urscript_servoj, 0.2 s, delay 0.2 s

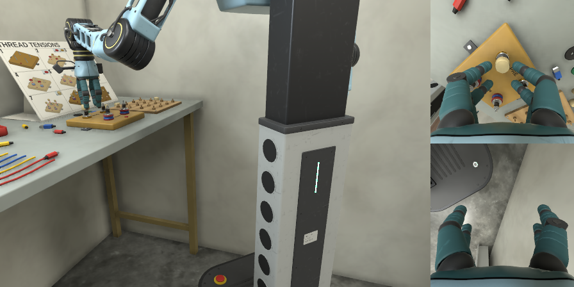R joints -12 5 -12 25 -52 -1 90, 134 -260 528, 22 -1 -98, 88 -42 20, 112, tips 19 -66 131, 19 66 131, -19 66 131, -19 -66 131. L joints -4 29 22 98 29 -104 172, 368 471 908, 0 0 -100, 99 13 0, 32, tips 19 24 131, 19 -24 131, -19 -25 131, -19 24 131. Torso joints 829. Base. Camera -653 503 1076, 86 -40 -31, -42 -91 -1
servoj([-0.2020, 0.0895, -0.2143, 0.4444, -0.9008, -0.0247, 1.5687]) # right
rq_move(0) # right
set_thumb([0.019, -0.066, 0.131]) # right
set_index([0.019, 0.066, 0.131]) # right
set_middle([-0.019, 0.066, 0.131]) # right
set_ring([-0.019, -0.066, 0.131]) # right
servoj([-0.0659, 0.5069, 0.3774, 1.7073, 0.5075, -1.8104, 3.0094]) # left
rq_move(182) # left
set_thumb([0.019, 0.024, 0.131]) # left
set_index([0.019, -0.024, 0.131]) # left
set_middle([-0.019, -0.025, 0.131]) # left
set_ring([-0.019, 0.024, 0.131]) # left
set_torso([0.829])
set_base([0.000, 0.000, 0.0000])

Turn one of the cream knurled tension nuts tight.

servoj([-0.2024, 0.0892, -0.2131, 0.4449, -0.9016, -0.0246, 1.5683]) # right
servoj([-0.0849, 0.5142, 0.3786, 1.7232, 0.5249, -1.8018, 2.9607]) # left
rq_move(215) # left
set_thumb([0.019, 0.018, 0.131]) # left
set_index([0.019, -0.016, 0.131]) # left
set_middle([-0.019, -0.016, 0.131]) # left
set_ring([-0.019, 0.016, 0.131]) # left
set_base([0.000, 0.000, -0.0003])
